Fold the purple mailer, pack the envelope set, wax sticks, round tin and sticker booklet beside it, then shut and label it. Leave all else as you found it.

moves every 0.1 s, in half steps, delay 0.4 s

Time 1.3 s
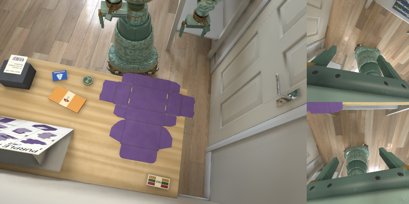C566 R474689424500600499400500495110e411618453 L574703433500600500400500494110e620658487

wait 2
B503502498
B506504496
B508506494
B510508493
R500498502 B513510492
B516512490
L500500500 B518513488
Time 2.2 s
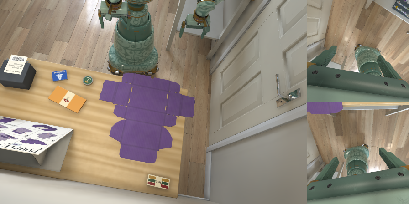C566 R474689423500600499400500495110e411618452 L574703432500600500400500495110e620658486

B520514487
B521516486
B523517484
B524518483
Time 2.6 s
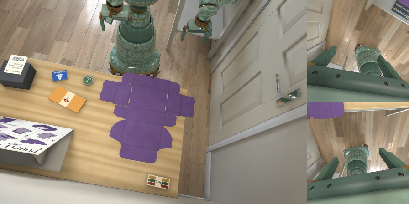C566 R476689419500600499400500498110e414617449 L576703424500600500400500497110e623658477

B526519483
B527519483
R500500500 B527519482
B527520482
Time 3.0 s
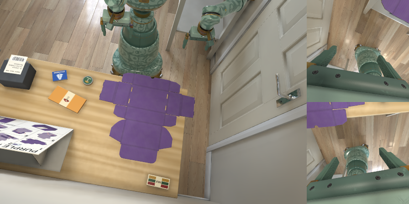C566 R478689411500600499400500502110e417617444 L578703412500600500400500502110e628658463

B527520482
B527520482
B526519483
B526518483
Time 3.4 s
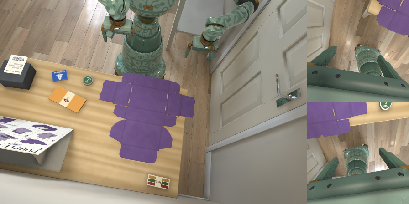C566 R480689401500600499400500507110e421618438 L580704397500600501400500507110e632658445

B525518484
B523517484
B521516485
B520515487
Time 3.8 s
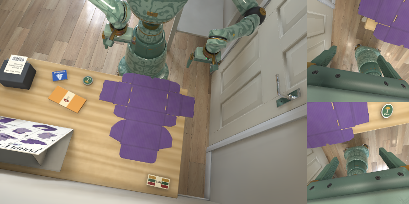C566 R481689390499600499401500513110e424618431 L581704381500600501401500512110e636658427

B518513489
B516511490
B513510491
B511508492
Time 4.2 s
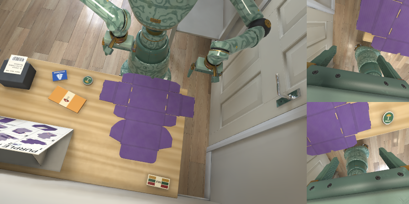C566 R482689382499600499402500517110e427618425 L581704368500600501401500517110e638658410

B509506494
B506504496
B503503498
hold
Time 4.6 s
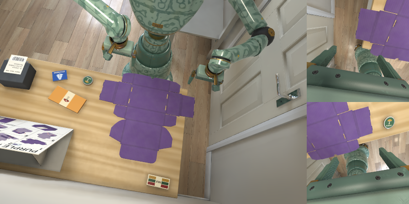C566 R482689375499600500402500520110e429618420 L581704358500600501402500520110e640658399

hold
hold
hold
hold
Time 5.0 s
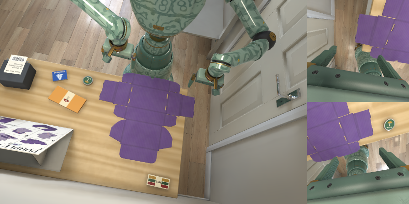C566 R482689373499600500402500522110e429618418 L581704355500600501402500522110e640658395

hold
R500500502 L500500502
R500510500e500510498 L500510500e506486494
R500528500e498526494 L500526500e512482488
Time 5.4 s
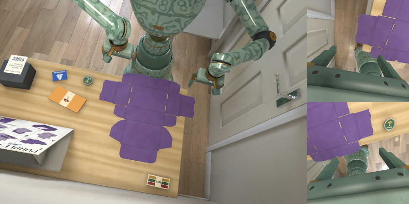C566 R482689373499600499402500522110e430618418 L581703355500600501402500522110e640658395

R500538500e496536492 L500536500e512494486
R500534500e494536494 L500534500e508502488
R500520500e496524496 L500520500e506498492
R500504502 Le502492496
hold
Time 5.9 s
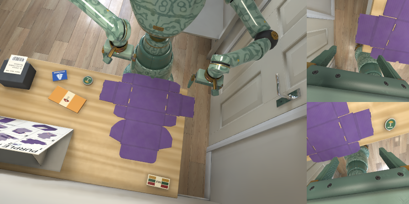C566 R483692373499600499402500522110e429620418 L581706355500600500402500522110e641656394

R500498502 L500498502
hold
hold
hold
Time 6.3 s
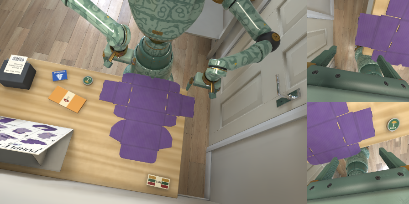C566 R482697373499600499402500522110e428625417 L581712355500600501402500522110e643655392

R506500502500502498500
R516502504500504492500
R528504507502508484500e494510502
R540504509503512478500e494510502
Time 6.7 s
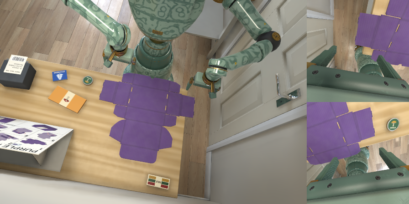C566 R482697373499600499402500522110e429625417 L581711355500600501402500521110e643655392

R552502511503516470500e490514504
R564500510505522464500e488522504
R574494512509528456500e488526504
R582484512513534450500e486528506
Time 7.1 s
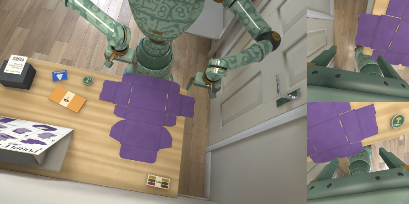C566 R486698374505600500403505525110e428627417 L581711355500600501402500521110e643655392

R586470510517540446500e484532508
R588456504520546439500e480536513
R586444496526550433500e478540515
R578430486534556429500e480542515
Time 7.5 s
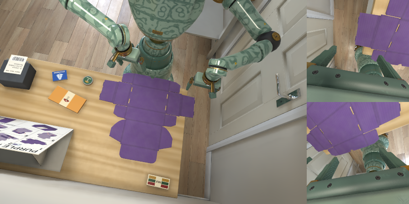C566 R499698376531595501413528541110e426631417 L581711355500600501402500521110e643655392

R565416476542560427500e480540517
R549408465548562425500e486540514
R529404451554564422500e488542514
R506408440556564422500e488540514
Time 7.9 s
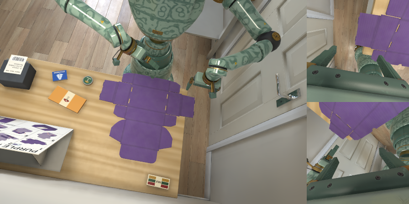C566 R518689377569573497450550570110e423638419 L581711355500600501402500521110e643655392

R484420428560564424500
R462440423566564424500
R440462422568566426500
R424488426568566430500e492536516
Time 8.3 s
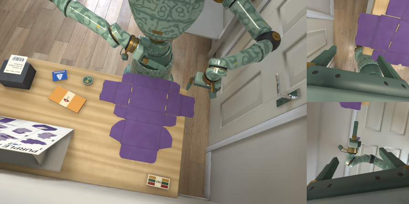C566 R529670369592531477513530595110e420645422 L581711355500600501402500521110e643655392

R412516434568566436500
R405542449568564440500
R403562467567562446500
R408576485563562452500
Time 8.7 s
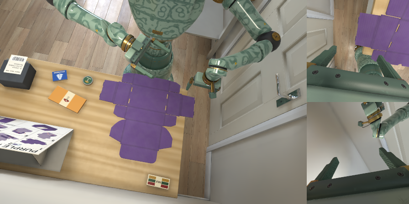C566 R522657353581501441556465575110e418652425 L581711355500600501402500521110e643655392

R412586502561560458500
R418588518557554466500
R427586532551550473500
R437578542547546479500
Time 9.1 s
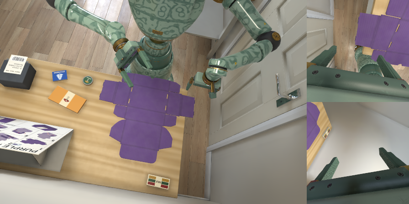C566 R503664341547511412551415517110e417658428 L581711355500600501402500521110e643655392

R445570548544542485500
R453560547538536489500e500516508
R461550547532530491500e500518510
R469540543528526495500e500512506
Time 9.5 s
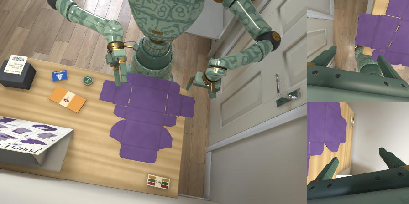C566 R485683344516541410522410463110e415664432 L581711355500600501402500521110e643655392

R477530537522520497500e502508502
R483522530518514498500e500506504
R487514522512510500500e500504502
R492508512508506500500
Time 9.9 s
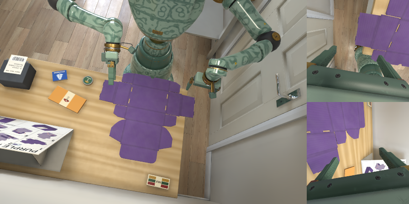C566 R475696354499564423499423436110e415667434 L581712355500600501402500521110e643655392

R498504506
R500500502500502500500
hold
hold
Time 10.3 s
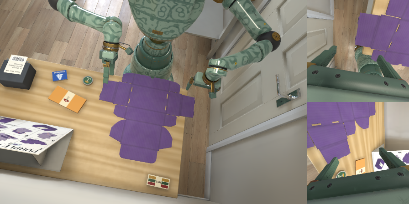C566 R470701360491573433490432427110e415668435 L581711355500600501402500521110e643655392

R495516472500500500460 L485502466474498505460
R490532442500500500460 L470502431450496509460
R490538432500500500460 L464504417440496512460
R490540434500500500460 L464504415438494512500
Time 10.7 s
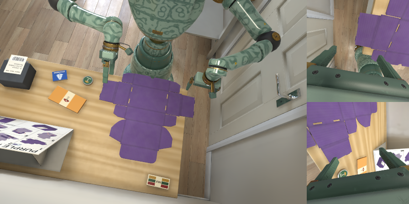C566 R470702361490574434489433427110e415668435 L581711355500600501402500521110e643655392

R490544438500498500460 L464506415438494512500
R490550442500498500470 L464514415442496512460
R491558450 L472542423456498509460
R493560462 L482564436474500505460
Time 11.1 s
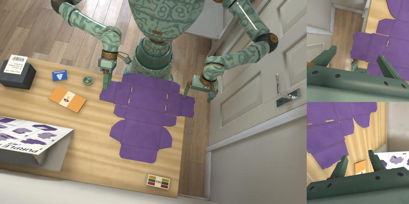C566 R469707351490574434489433426050e418671432 L576712343496596472402501519110e642659392

R497540478 L491548464488500502500
hold
hold
hold
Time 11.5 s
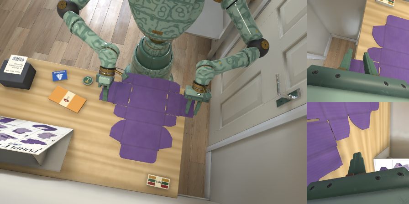C566 R467718338490575434489434426000e424675428 L569717325491578438401500515030e638669392

R494518514500502500500 L500522508e502502504
R491534524500504500500 L500544516500502500500
R493538526 L502546518
R495534522500502500500 L502540516
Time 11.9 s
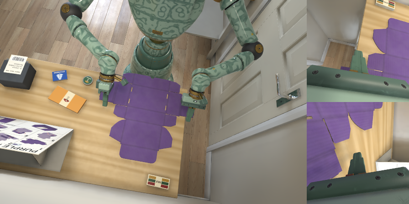C566 R466723335490575434490433426000e426677427 L568723320490575434401500515000e635673392

R496528514 L502534510
R500522508 L500526508
R500512504 L500512504
L500506504500502500500
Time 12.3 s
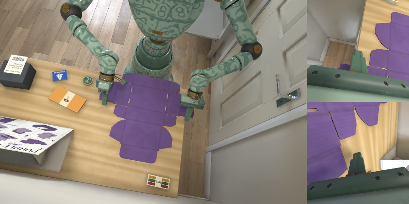C566 R465729339489575434488433426000e425679430 L568731323490575434401500516000e635675394

hold
L500506504502500500500
hold
hold
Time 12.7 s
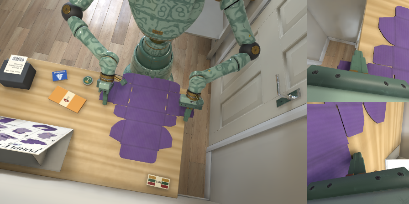C566 R465734341489574434488433427000e425681432 L568735324490574433401500516000e635677395

R502504512 L500506512
R503502522 L503504524
R505502536 L505504540
R507502544 L509504548
R507504536 L507504540
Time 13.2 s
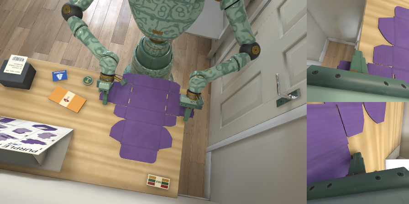C566 R465734341489574434488433427000e425681432 L568735324489574433401500516000e635677395

R505504520 L505504522
R502504510 L502504510
R500500504 L500502504
R500490494 L500490496
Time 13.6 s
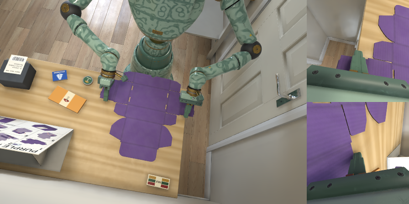C566 R465734347489574434488433427000e423682435 L569735330489573433401500516000e638678398

R498476486 L498476488e498484488
R498456486 L498456488e502476486
R498448494 L500448494
R500464498 L500466498
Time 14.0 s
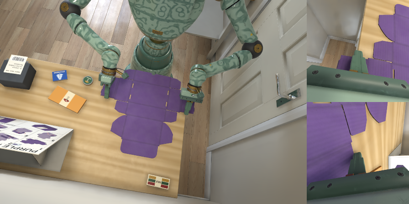C566 R466734349489574434488433427000e422683437 L569735333489574433401500516000e639678399

hold
hold
hold
R505492540480490501536e471502543 L498490508514488508540
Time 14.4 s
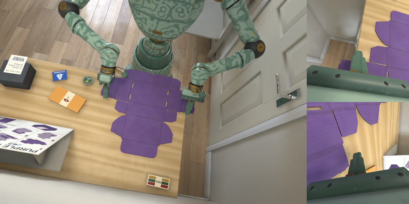C566 R466726347489575434488434426000e421679434 L569727331489574434401500516000e640674397

R512484578460482499500e448508587 L498484514530476515540
R515482596454478497500 L496480518536474517540
R517484596454476497500 L496480516536474517521
R519488596456478497500 L496482514536472517500
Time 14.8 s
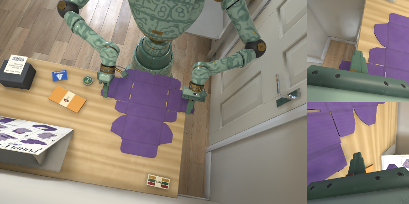C566 R466724347489575435488434426000e421679434 L569726330489574434401500516000e640673396

R521494597458480497500 L496482514536472517500
R521502599460480499500e486500588 L496482514536474517500
R521510597460480499500e492500574 L498482514536474517500
R520526583462482497500e504512556 L498482516538474517500
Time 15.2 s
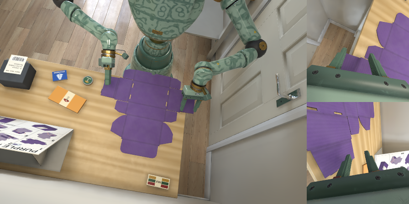C566 R468721365501551414496414449036e411681455 L568722334490587452401486496060e638670393

R520544565466482497500 L496482516538474517500
R517560540472484499500 L496482514536472517500
R518566515478488499500 L496484516536472517500
R540542493486492500500 L496482514536474517500
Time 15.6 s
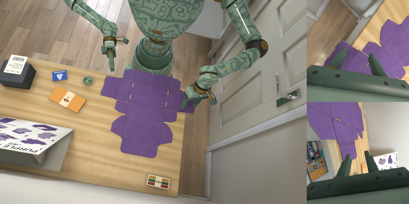C566 R472721386515523404501403476036e408681474 L568719336486596475407478471060e636666390

R565514480 L496482514536474517500
R577502474 L498482516536472517500
R577500474502500500500e543542469 L498482516536472517500
R575498476e543538469 L498484514536474517500
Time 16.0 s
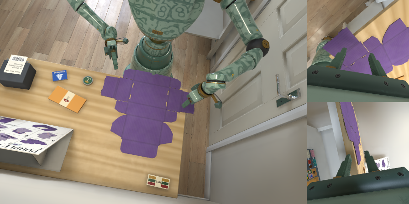C566 R476731395525504403500400496036e413689478 L567715339478597495417478449060e635663388

R569498478e545536475 L496484514536474517500
R560500484e539530481 L496482516536474517500
R546500493e532522485 L498482516534474517500
R526498497 L498482516534472517500
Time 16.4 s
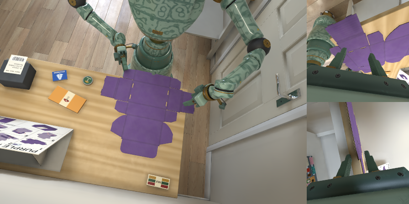C566 R491735390528500404500400500036e422699472 L566711343462591518434487426060e635662388

L498482514537472519500
L496482514537474519500
L496484516536474517500
L498482516536474517500
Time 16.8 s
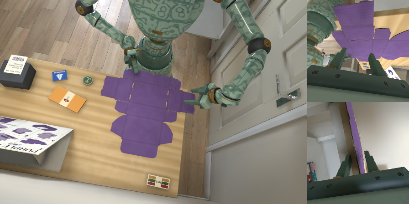C566 R505735386528500404500400500036e430706468 L566707346446578531452502413060e636662389

L498482516536472517500e519520523
L496482516534472517500e517542532
L496484514532476517500e511554536
L498490508520486511500e505536522
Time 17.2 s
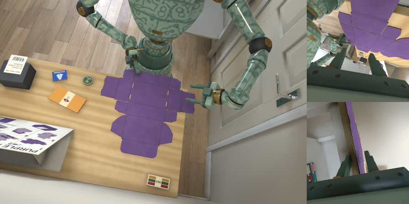C566 R506735386528501404500400500036e431706467 L565703349429560537469521407060e639664391

L500496504508494504500e502512508
hold
hold
R500500500500500500464
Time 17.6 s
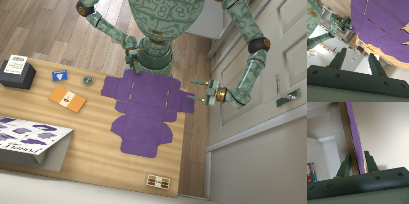C566 R506735386528501404500400500036e431706467 L565700352415540535484543411060e643671398

hold
hold
hold
R500498502504500500500
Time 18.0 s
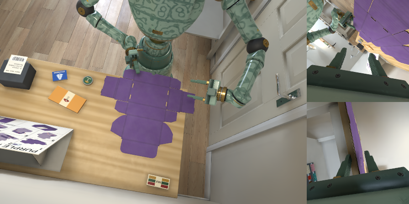C566 R505735386528500404500400500036e431706467 L565699353414538534485546412060e643673399

R500492510524502495500
R502486518546502491500
R505482520554500489500e472476497
R505482520558498488500e471474481
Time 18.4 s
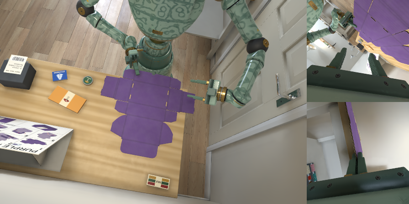C566 R505735386528500404500400500003e431706467 L565699353414538534485545412060e643673399

R504486518560498488500e477476469
R506488518560498488500e483478460
R504488516560498488500e487476450 L500498500
R504490514560498488500e490474444
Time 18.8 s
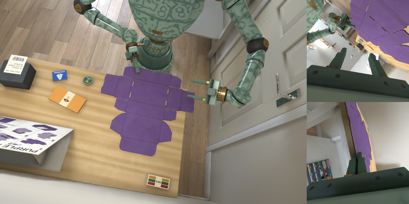C566 R506732388527525407495404473003e427703468 L565699353414538534485545412060e643673399

R502494504556500488500e494470440
R502496494552500489500
R500498490550500491500
R500500488546500491500
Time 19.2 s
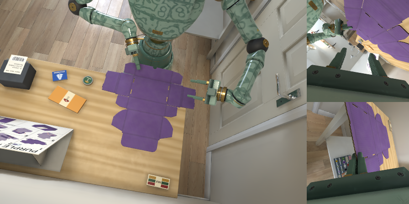C566 R506729392531559425489424436003e423698461 L565699353414538534485545412060e643673399

R500508492530502493500
R500516496
R500522496506502498500
R500524494
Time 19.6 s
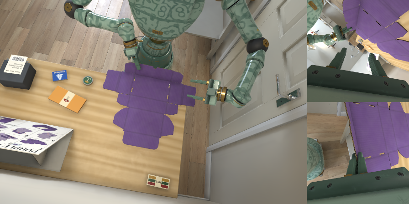C566 R506727391536580452486454412003e422691448 L564699353414538534485545412060e643673399

R498522492
R498520490504500500500
R498520488504502500500
R498518486504502500500 L494502502
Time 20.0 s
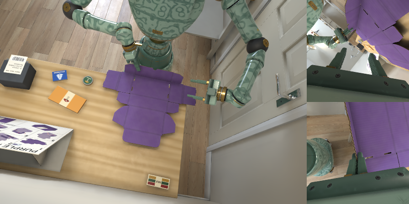C566 R506728390538585462484466407003e422689444 L565699353414538534485545412060e643673399

R498516486 L464516513
R498514486502502500500 L435530526
R498512488 L423534530
L417536536
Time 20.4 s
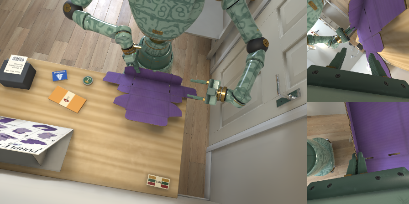C566 R506731389538585464485468407003e423689444 L565699353414538534485545412060e643673399

L425534538
L451520523
L474508513
L492502504
